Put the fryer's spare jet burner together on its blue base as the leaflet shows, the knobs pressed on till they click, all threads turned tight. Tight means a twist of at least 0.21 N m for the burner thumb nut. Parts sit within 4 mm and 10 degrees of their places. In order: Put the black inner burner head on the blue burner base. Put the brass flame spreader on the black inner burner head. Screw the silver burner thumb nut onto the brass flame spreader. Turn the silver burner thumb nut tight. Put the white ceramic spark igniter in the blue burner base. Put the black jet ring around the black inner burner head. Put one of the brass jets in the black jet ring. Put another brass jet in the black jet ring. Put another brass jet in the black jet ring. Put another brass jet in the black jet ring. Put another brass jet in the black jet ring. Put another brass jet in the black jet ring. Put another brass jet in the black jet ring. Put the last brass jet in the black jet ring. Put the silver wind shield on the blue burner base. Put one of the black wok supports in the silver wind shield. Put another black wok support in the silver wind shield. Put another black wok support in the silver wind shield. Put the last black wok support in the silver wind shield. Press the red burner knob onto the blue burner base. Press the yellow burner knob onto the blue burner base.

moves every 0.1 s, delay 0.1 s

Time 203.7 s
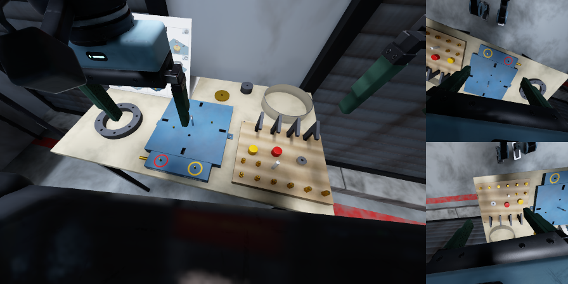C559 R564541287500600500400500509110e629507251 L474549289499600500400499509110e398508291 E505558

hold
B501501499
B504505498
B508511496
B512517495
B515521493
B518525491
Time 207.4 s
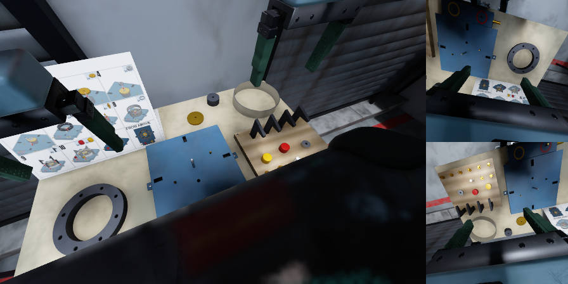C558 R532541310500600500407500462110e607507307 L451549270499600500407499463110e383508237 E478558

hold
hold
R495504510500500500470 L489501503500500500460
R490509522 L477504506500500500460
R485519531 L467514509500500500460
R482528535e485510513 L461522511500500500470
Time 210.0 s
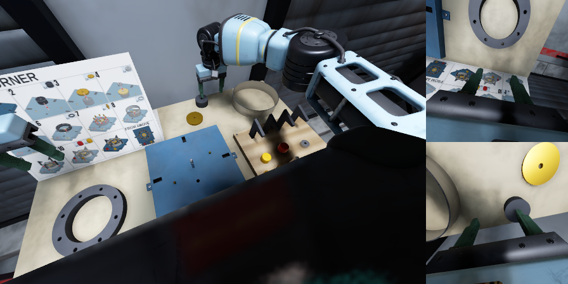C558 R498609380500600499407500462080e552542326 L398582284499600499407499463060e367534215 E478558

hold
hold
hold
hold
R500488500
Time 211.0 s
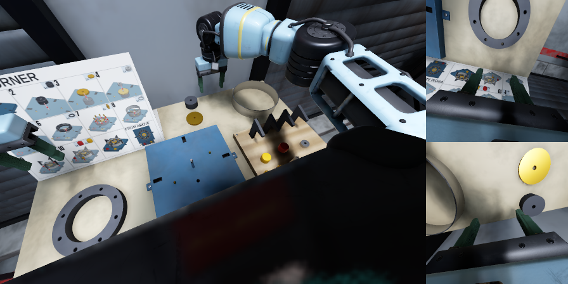C558 R498603380500600500407500463080e553539326 L398582284499600499407499463060e367534214 E478558

hold
hold
B506503499
B514508499
B516510499
B510506499
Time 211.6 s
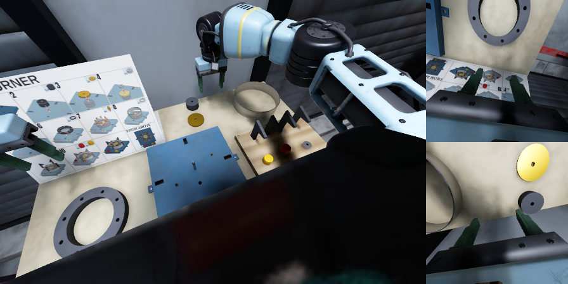C558 R498603380500600500407499462080e553539326 L398582284499600499407499463060e367534214 E478558

R500499499
hold
hold
hold
hold
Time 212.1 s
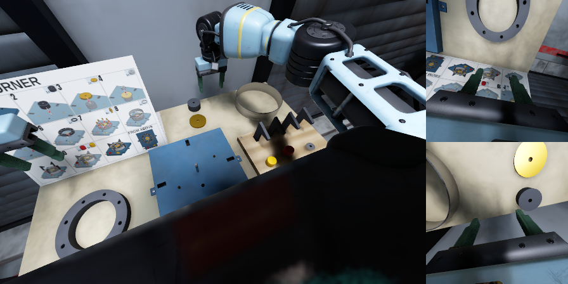C558 R498603380500600500407500462080e553539326 L398582284499600499407499463060e367534214 E478558

hold
hold
hold
hold
R490499494
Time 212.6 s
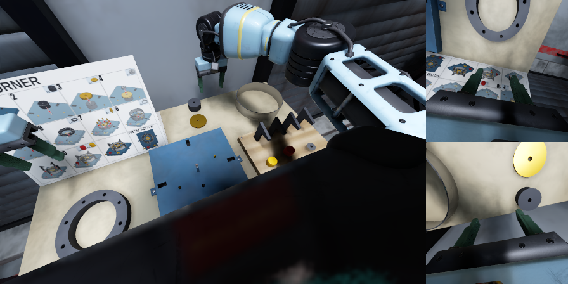C558 R498603380500600500407500462080e553539326 L398582284499600499407499463060e367534214 E478558

R479500488500501500500
R469506482
R465514480500501500500
R472519484
R482518490
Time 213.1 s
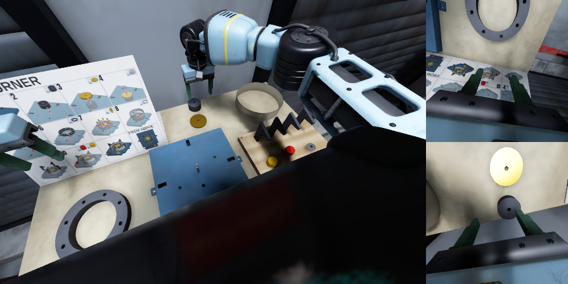C558 R484608372500600500407499464080e544542324 L398582284499600499407499463060e367534215 E478558

R492512495
hold
hold
hold
R496506500499501500500
R492512500
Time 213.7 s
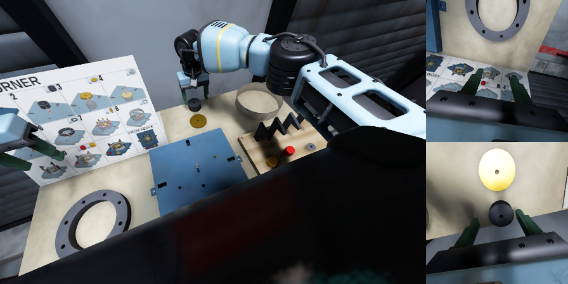C558 R481611371499600500407499464080e541544324 L398582284499600499407499463060e367534215 E478558

R493516500
R497515501
R500510500
R500504500
hold
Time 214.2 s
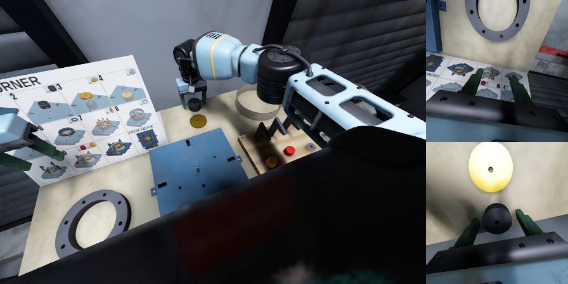C558 R479618370500600499406499465080e537548322 L398582284499600499407499463060e367534214 E478558

hold
R500499500500500500460
R500499500500500500460
R500500500500500500460
R500500500500500500460
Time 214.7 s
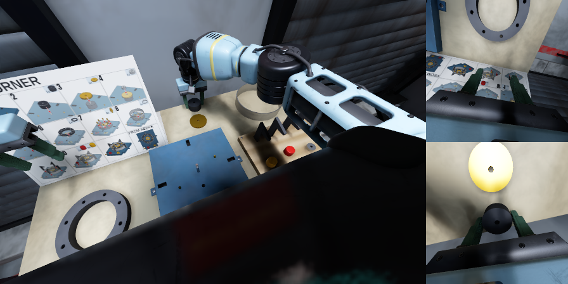C558 R479618370500600499406499465057e537548322 L398582284499600499407499463060e367534215 E478558

R500498499500500500490
R501487494500500500490
R502476487500500500490
R503473474
R504478462
